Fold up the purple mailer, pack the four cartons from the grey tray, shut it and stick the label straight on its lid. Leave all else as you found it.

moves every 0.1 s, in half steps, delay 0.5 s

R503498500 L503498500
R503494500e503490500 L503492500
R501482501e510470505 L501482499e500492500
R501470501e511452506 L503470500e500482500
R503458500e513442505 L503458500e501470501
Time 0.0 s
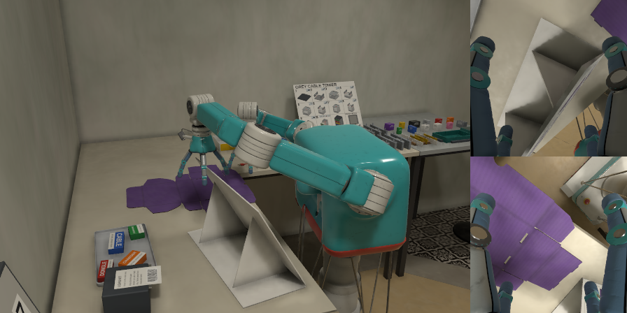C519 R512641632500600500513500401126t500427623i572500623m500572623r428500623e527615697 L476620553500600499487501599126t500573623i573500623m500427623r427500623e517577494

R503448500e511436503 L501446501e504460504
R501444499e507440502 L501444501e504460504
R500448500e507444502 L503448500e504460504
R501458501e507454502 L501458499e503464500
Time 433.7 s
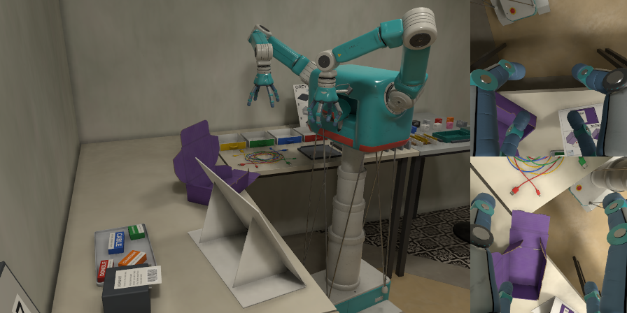C519 R528594697500600500552500414126t500427624i573500623m500573623r427500623e522531769 L581594607500600500587500452066t500540623i540500624m500461623r460500623e642514577

B538514555
B540516557
L501498499 B542518559
B544520562
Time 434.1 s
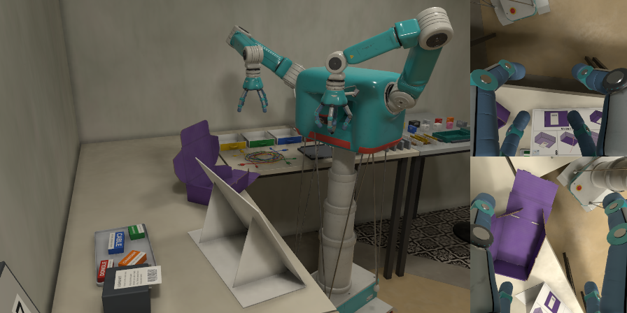C519 R516594671500600500567500426126t500427624i573500623m500573623r427500623e497531740 L586594593500600500595500469066t500540623i540500624m500461623r460500623e651514575

L502498499500498500500 B545521563
B545523563
B544524563
B543527562
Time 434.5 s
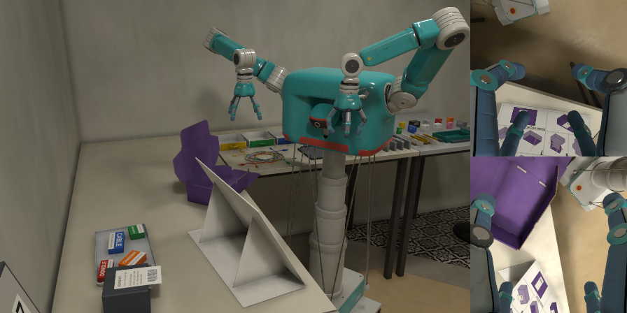C519 R509594637500600500582500443126t500427624i573500623m500573623r427500623e475531700 L595594577500600500600500492066t500540623i540500624m500461623r460500623e662514575

R503498501 B543529560
B543530559
B541532559
B540534556
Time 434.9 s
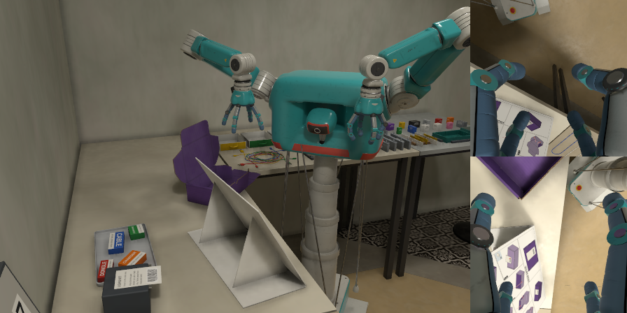C519 R510595598500600500594500466126t500427624i573500623m500573623r427500623e460531651 L608594561500600500598500518066t500540623i540500624m500461623r460500623e674514576

B538536552
B536538549
B534540546
B531542541
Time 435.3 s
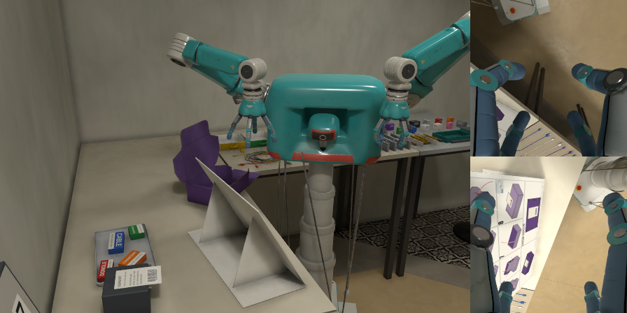C519 R519595561500600500599500489126t500427624i573500623m500573623r427500623e459531600 L623594549500600500591500541066t500540623i540500624m500461623r460500623e683514580

B528543536
B525545531
B523546526
B520548521
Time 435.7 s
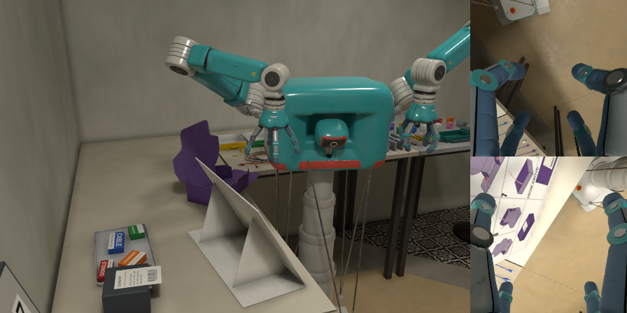C519 R535595530500600500599500511126t500427624i573500623m500573623r427500623e467531556 L639594541500600500580500560066t500540623i540500624m500461623r460500623e691514584

B516549516
B513550509
B510551503
L499496504500502500500 B507552497
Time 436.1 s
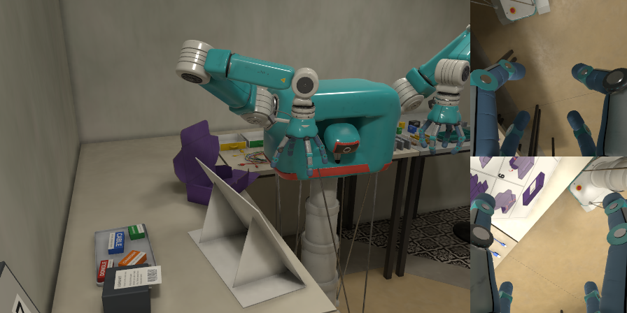C519 R551595510500600500596500527126t500427624i573500623m500573623r427500623e480531524 L652594537500600500569500572066t500540623i540500624m500461623r460500623e697514588

B505553491
R496496505
hold
hold
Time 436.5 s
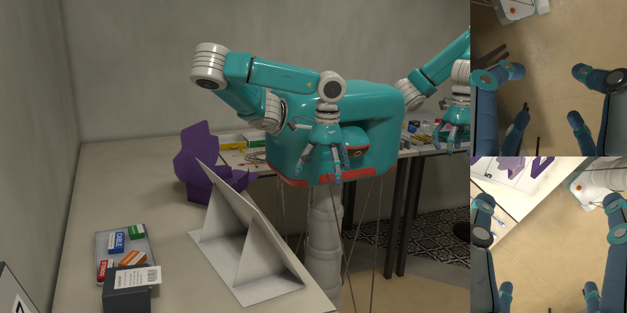C519 R562595499500600501593500536126t500427624i573500623m500573623r427500623e490531506 L660594536500600500562500578066t500540623i540500624m500461623r460500623e699514591

R504498501
hold
hold
R494498500
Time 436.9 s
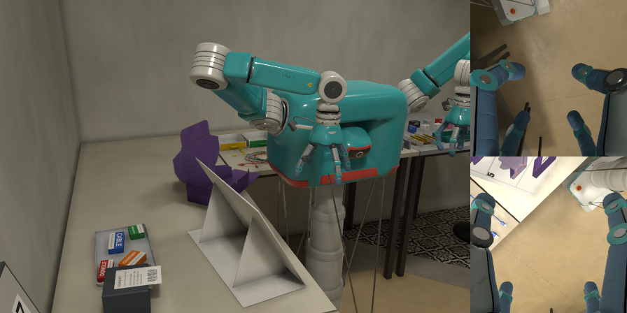C519 R557595500500600500595500531126t500427624i573500623m500573623r427500623e486531512 L657594532500600500567500574066t500540623i540500624m500461623r460500623e699514585

hold
hold
hold
B500500500
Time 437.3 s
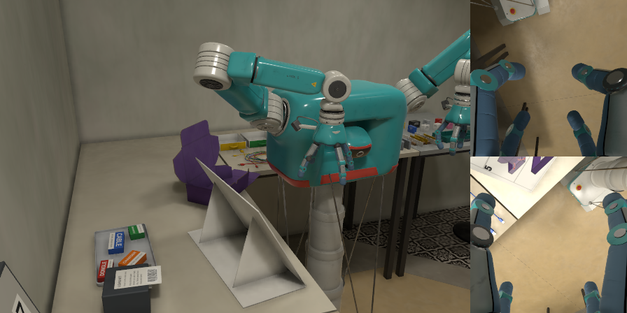C519 R563595498500600500593500536126t500427624i573500623m500573623r427500623e491531506 L661594535499600500563500578066t500540623i540500624m500461623r460500623e700514591

B500500499
B502500492
B503500486
B502500482
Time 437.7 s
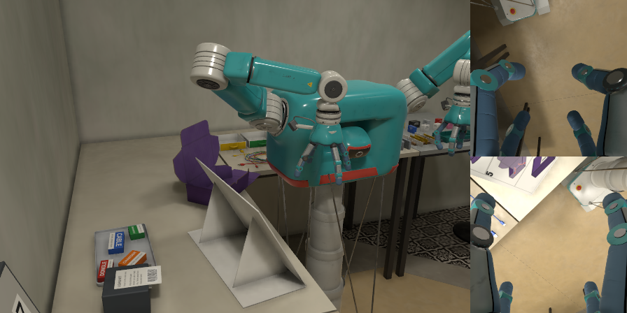C519 R561595500500600500594500534126t500427624i573500623m500573623r427500623e489531508 L659594535500600500564500577066t500540623i540500624m500461623r460500623e700514589

B501499479
R498496506 B501499477
B501498474
B501497469
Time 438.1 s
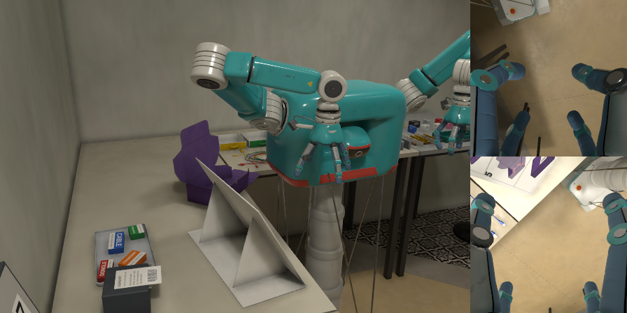C519 R560595500500600500594500533126t500427624i573500623m500573623r427500623e488531509 L659594534499600500565500576066t500540623i540500624m500460623r460500623e700514588

L498498498 B501496464
B500495459
R498498502 B500494457
B501492453
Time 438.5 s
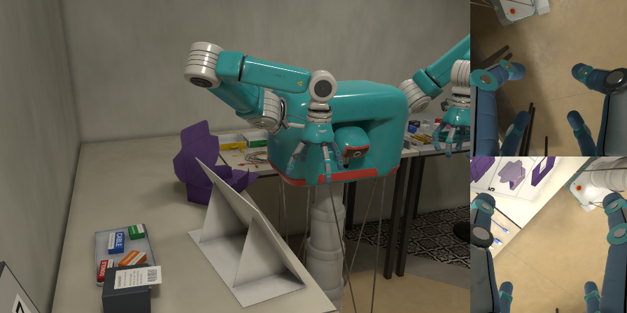C519 R554594502500600500596500527126t500427624i573500623m500573623r427500623e483531516 L655594530500600500570500571066t500540623i540500624m500460623r460500623e700514580

B501491449
B500490447
L500498502 B500488443
B501486440
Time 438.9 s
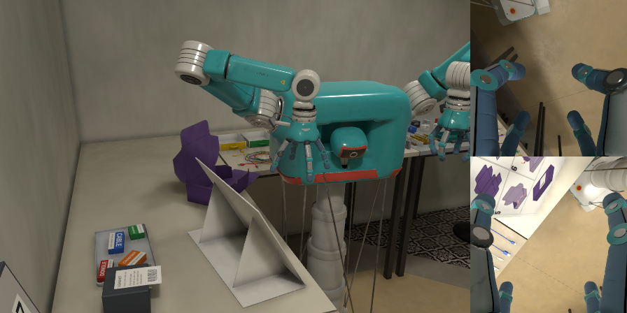C519 R544594507500600500599500515126t500427624i573500623m500573623r427500623e475531529 L648594522500600500578500562066t500540623i540500624m500460623r460500623e698514566

L498498500 B502485437
B503483433
B503481430
B504479432
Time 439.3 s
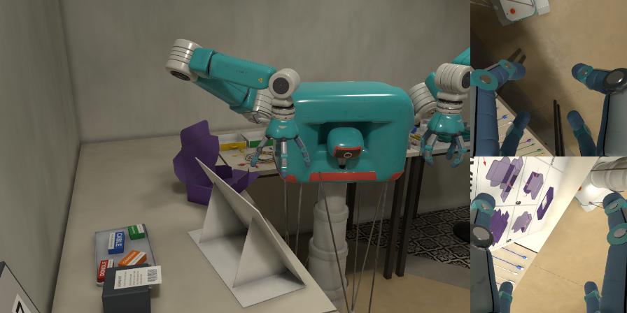C519 R531594515500600500600500499126t500427624i573500623m500573623r427500623e467531548 L636594512500600500587500549066t500540623i540500624m500460623r460500623e693514548

R498498501 B505477431
B505475430
L497498499 B504473432
B504471431
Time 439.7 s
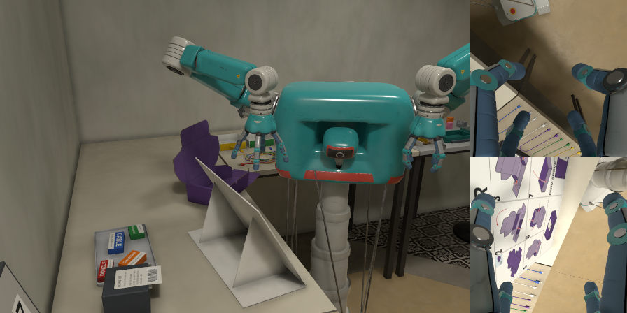C519 R517595528500600500598500478126t500427624i573500623m500573623r427500623e461531574 L619594504500600501595500530066t500540623i540500624m500460623r460500623e682514527

B504468430
B504466431
B503464431
B503462434
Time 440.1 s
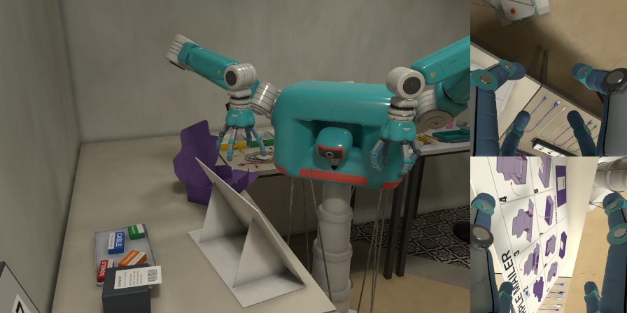C519 R505595542500600500591500458126t500427624i573500623m500573623r427500623e460531596 L600594497500600501600500509066t500540623i540500624m500460623r460500623e670514510

B503459435
L499498501 B502456435
B502454433
B502451435
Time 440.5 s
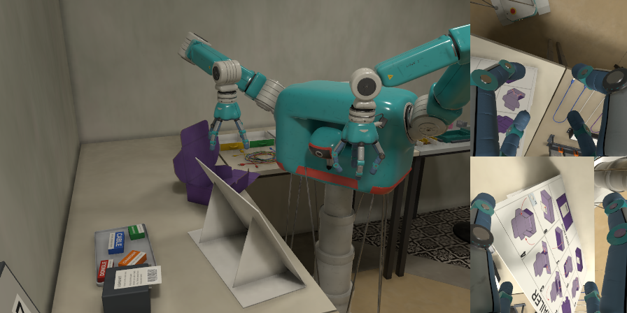C519 R495595565500600500575500434126t500427624i573500623m500573623r427500623e469531633 L572594495500600501598500480066t500540623i540500624m500460623r460500623e639514485

B502449436
B501446437
R499498502 B501444437
B501441440
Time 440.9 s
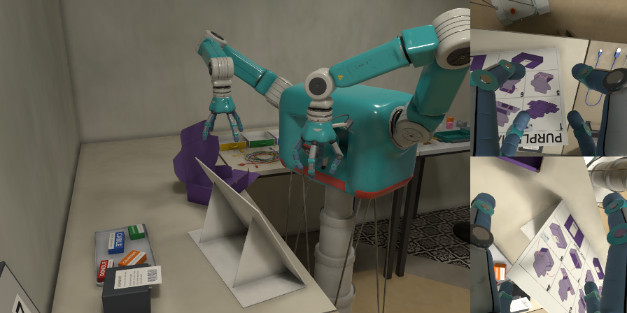C519 R491595587500600500555500417126t500427624i573500623m500573623r427500623e483531659 L548594499500600501589500455066t500540623i540500624m500460623r460500623e610514472

B500439441
B499436442
B500433444
B501431447
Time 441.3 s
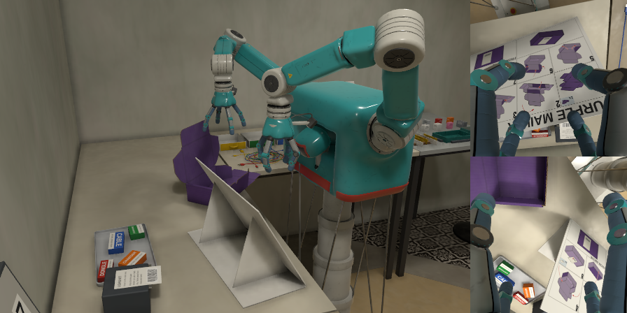C519 R492595609500600500532500405126t500427624i573500623m500573623r427500623e502531680 L525594509500600500575500434066t500540623i540500624m500460623r460500623e578514467

B503428449
B504426444
B507425443
L498498504 B509423452
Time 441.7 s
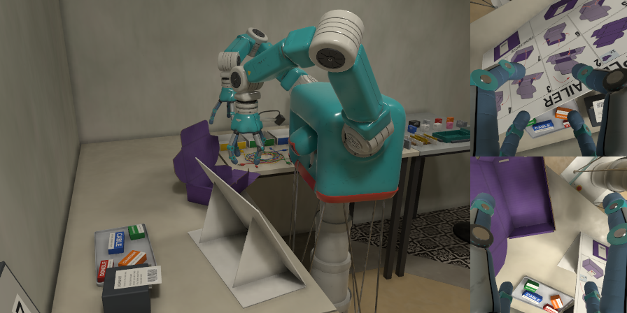C519 R498595628500600500509500400126t500427624i573500623m500573623r427500623e525531695 L507594523500600500558500418066t500540623i540500624m500460623r460500623e548514470

B509422456
L502498498 B509421461
B509419466
B508417470
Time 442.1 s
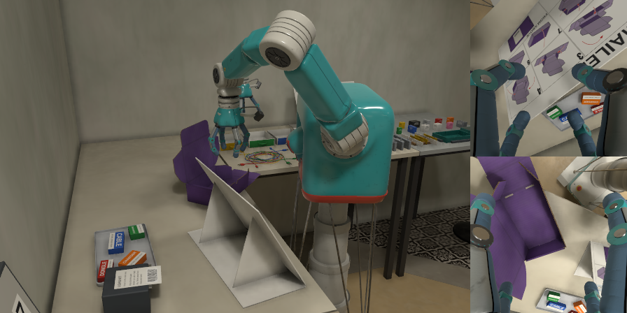C519 R508594643500600500488500401126t500427624i573500623m500573623r427500623e548531703 L495594539500600500539500408066t500540623i540500624m500460623r460500623e524514478

B506416473
B506415477
B506413482
B505412485
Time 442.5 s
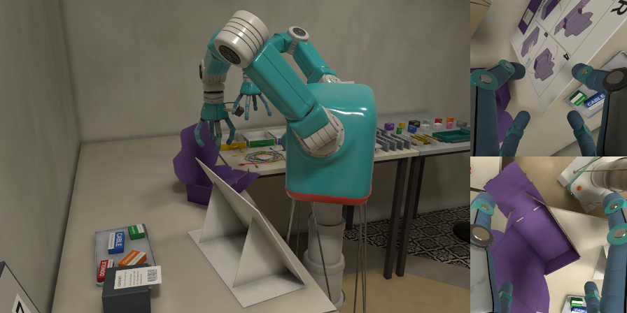C519 R517594655500600500470500405126t500427624i573500623m500573623r427500623e567531707 L485594555500600500522500402066t500540623i540500624m500460623r460500623e502514490

B504411488
B504410493
B504409498
R500498500 L502498499 B503408502
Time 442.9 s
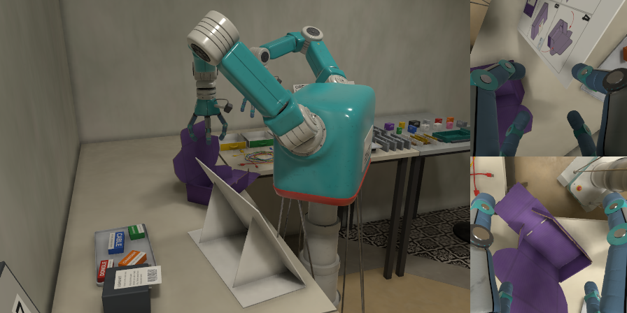C519 R524594662500600500458500409126t500427624i573500623m500573623r427500623e581531707 L479594568500600500508500400066t500540623i540500624m500460623r460500623e488514501

B502407506
B501407510
B500406511
hold
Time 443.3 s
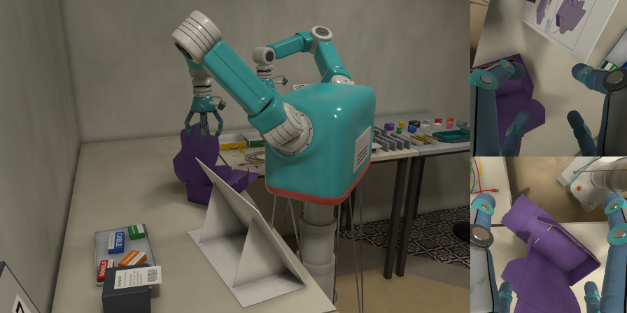C519 R529595667500600500450500413126t500427624i573500623m500573623r427500623e590531706 L476594577501600500500500400066t500540623i540500624m500460623r460500623e479514510

hold
hold
hold
hold
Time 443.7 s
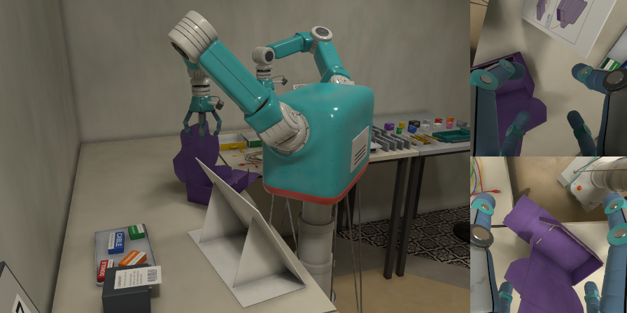C519 R525595666500600500453500412126t500427624i573500623m500573623r427500623e584531707 L476594574501600500504500400066t500540623i540500624m500460623r460500623e482514506

hold
hold
hold
hold
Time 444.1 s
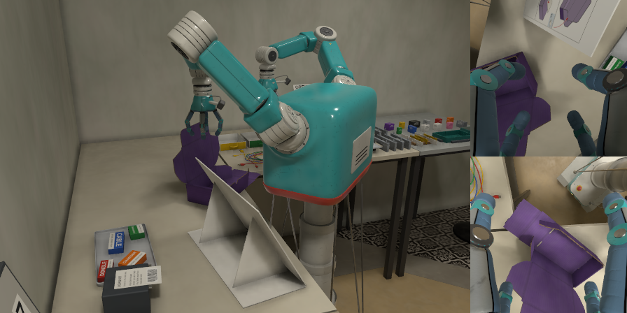C519 R532594669500600500447500415126t500427624i573500623m500573623r427500623e592531706 L476594580500600500496500400066t500540623i540500624m500460623r460500623e478514511

hold
R492536526497474502500t500507500i493500500m500493500r507500500 L503522540500498500500 B500500506
R483572547493446504500t500512500i488500500m500488500r512500500 L510546573500494500500
R472584552493436507500i488500500r512500500 L511556574500490500500
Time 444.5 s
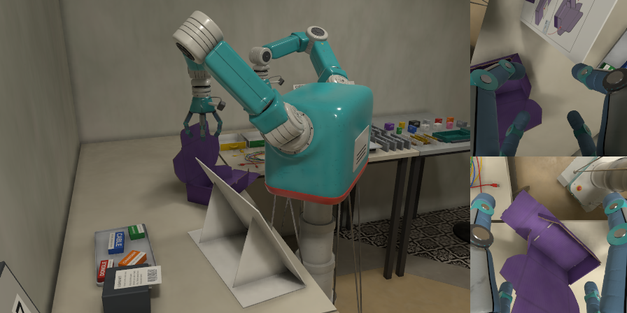C519 R526594666500600500454500411126t500427624i573500623m500573623r427500623e585531708 L476594573501600500504500400066t500540623i540500624m500460623r460500623e483514506

R472584550493436507500t500508499i489500499m500490499r511500499e494546520 L508554577500490500500e491512600
R489586556494442506500t500506500i489500500m500490500r511500500e505544520 L511552592e496520613
R499586557493448509500t500506500i488500500m500489500r512500500e512546521 L515550598500498500500e497532611
R495590550493458509500t500505500i488500500m500489500r512500500 L514552599e498542606
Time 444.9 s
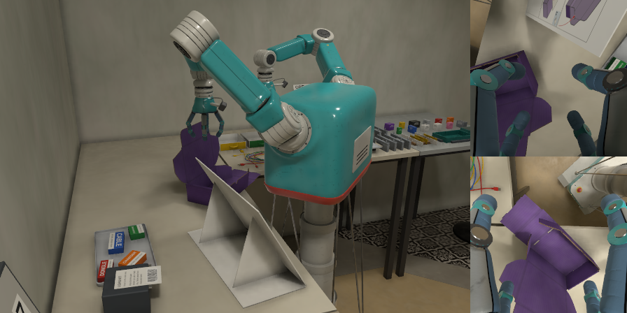C519 R527600671499600498463498407124t500431624i569500624m500568624r431500624e590533708 L477598582500600500502500400066t500540623i540500624m500460623r460500623e479514514

R484596540492470507500t500506500i488500500m500489500r512500500 L509556594503496501500e501550599
R473600530491484505500t500507500i495500500m500490500r505500500 L505564583503494501500e504556589
R470602520491496505500t500509500i495500500m500495500r505500500 L504576570500492500500e503562580
R470600516492500507500t500509500i496500500m500496500r503500500 L502586550500490500500e500566567
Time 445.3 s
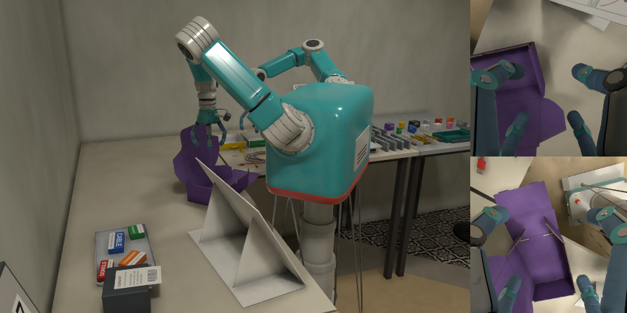C519 R519622683496600492517493402096t500444624i553500623m500553624r448500623e585547716 L479612601500600499511499401066t500540623i540500624m500460623r460500623e479519540

R472592512492500507500t500505500i499500500m500499500r501500500 L497594534501488502500e499568557
R483556507t500501499i492500499m500491499r508500499 L493598527501486502500e499572549
R495516503t500503500i499500500m500498500r501500500 L495590526503488501500e500572544
R502498499t500504499i495500499m500495499r505500499 L499554514e501544525
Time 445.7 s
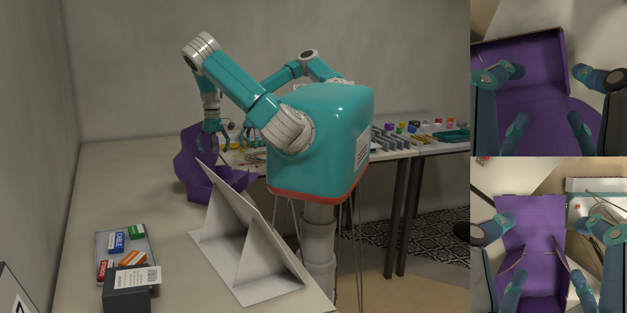C519 R513645690493599485531488406077t500452624i543500623m500542624r457500623e579559718 L480627620500600499515499401066t500540623i540500624m500460623r460500623e479532561

Rt500510499i490500498m500490498r510500498 L501514502500498500500
Rt500502500i502500500m500502500r498500500 L501498497
L502498499
Rm500507501
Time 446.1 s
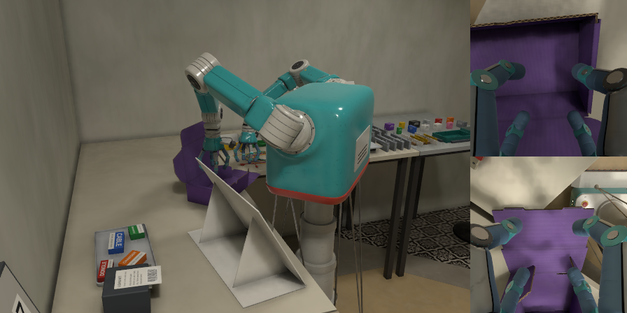C519 R509659693491598481531485406067t500457623i538500623m500537623r462500623e574567718 L479648627500600499524499403066t500540623i540500624m500460623r460500623e479548572

Rt500498500
R502494499
R503494498
hold
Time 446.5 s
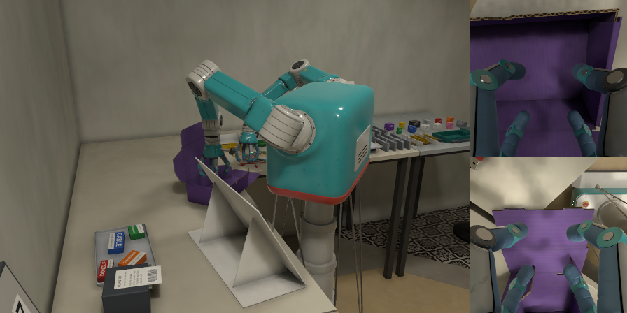C519 R509658692491598482531485406060t500462623i537500623m500536623r464500623e574567718 L479651627500600499525499403066t500540623i540500624m500460623r460500623e479549573

R502496499
hold
hold
L492540502501496502500
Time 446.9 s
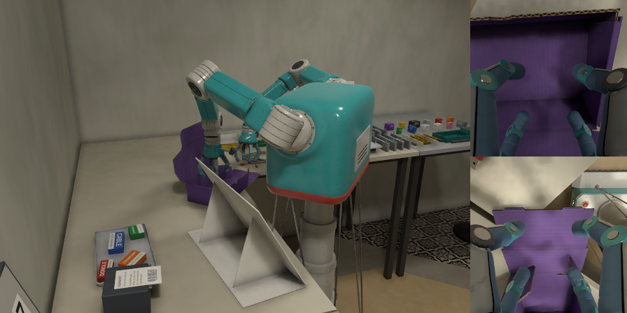C519 R509658692491598482531485406065t500460623i540500623m500539623r461500623e574567718 L479651628500600499525499403066t500540623i540500624m500460623r460500623e479549573

L482584506500492500500
L477598509500492500500e495588519
L474590511
L488562507501498502500
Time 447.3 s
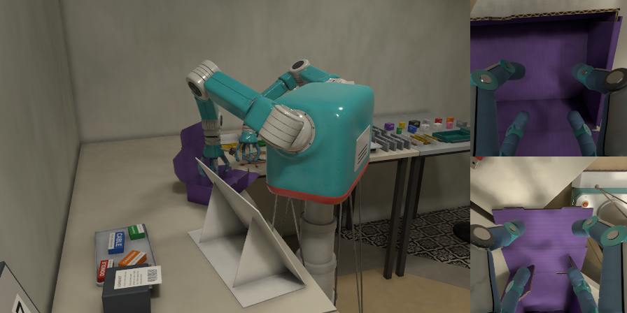C519 R509658692490598482531485406065t500460623i540500623m500539623r461500623e574566718 L479651628500600499525499403066t500540623i540500624m500460623r460500623e479549573

R503498498 L498532501e496538498
R508502493498502501500 L504512495502502499500
R509510492 L511512491
R512514493498502501500 L514512489499504498500
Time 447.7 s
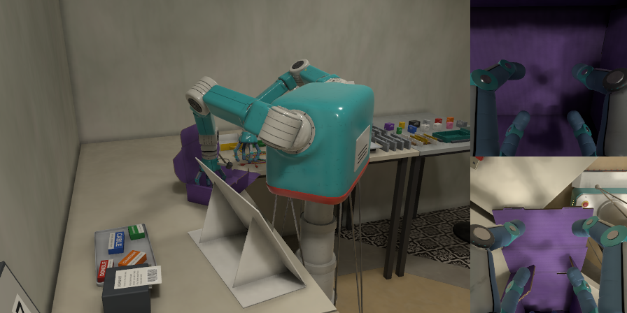C519 R509658692491598482531485406065t500460623i540500623m500539623r461500623e574566718 L474671630500600499529499404066t500540623i540500624m500460623r460500623e478567577

R513512490498504501500 L519512484497504499500
R514510489498504501500 L522512482499504498500i501500500
R514512489498502501500 L520512483499504498500
R513512490498502501500 L513518487i503500501r502500501
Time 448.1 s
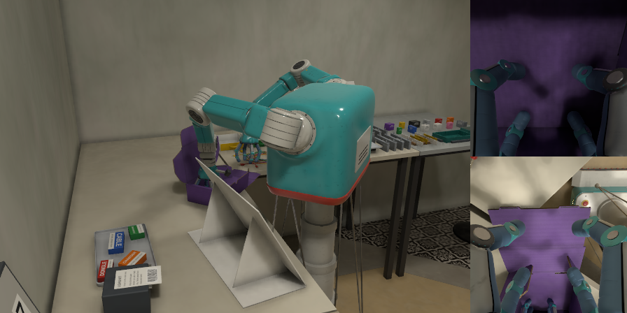C519 R511659691490598481530485406065t500460623i540500623m500539623r461500623e575567718 L474673630500600500529501404065t500539623i539500623m500460623r460500623e477571576

R511510491497504502500 L511524491t500502501i503500501r503500501
R508506493 Lt500503501
Li504500501r504500501
hold
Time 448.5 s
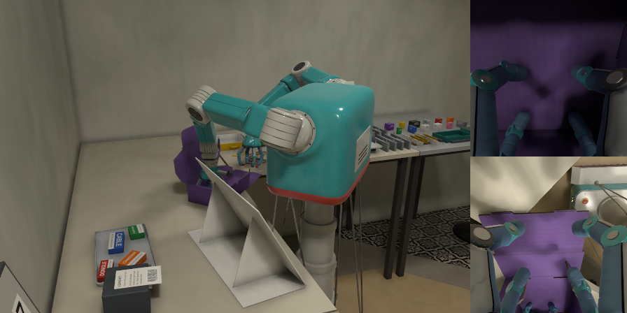C519 R514663689489597480528484405065t500460623i540500623m500539623r461500623e576569719 L476673628499600500526500404065t500538623i538500623m500460623r458500623e477569576

hold
Lt500504501i505500502r505500501
hold
R498498501 Lm500500501
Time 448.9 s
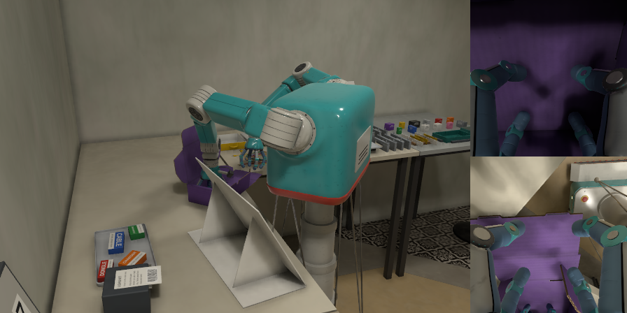C519 R515664688487597479527483405065t500460623i540500623m500539623r461500623e577570719 L476673628499600500526500404065t500538623i538500622m500460623r458500623e477569576

R497500502 Lt500505501i506500502r506500501
hold
L511526491i507500502
Lr507500501
